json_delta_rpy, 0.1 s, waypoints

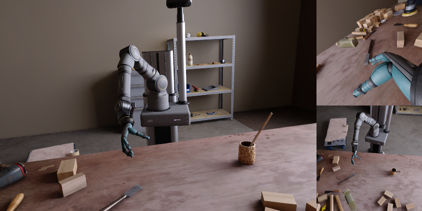R 578 -48 112, 39 78 -49, 74 -58 -34, 81, tips 13 -10 103, 18 90 104, 3 90 105. Camera 1392 94 477, -97 -7 -24, -6 100 -6

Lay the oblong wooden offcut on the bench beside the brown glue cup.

{"arm": {"position": {"x": -0.9, "y": -160.2, "z": -10.0}, "rotation": {"roll": -12.9, "pitch": -1.0, "yaw": -15.9}, "thumb": {"thumb_x": 0.3, "thumb_y": 0.5, "thumb_z": 0.5}, "index": {"index_x": 0.1, "index_y": 0.0, "index_z": 0.1}, "middle": {"middle_x": -0.2, "middle_y": -0.2, "middle_z": 0.1}}}
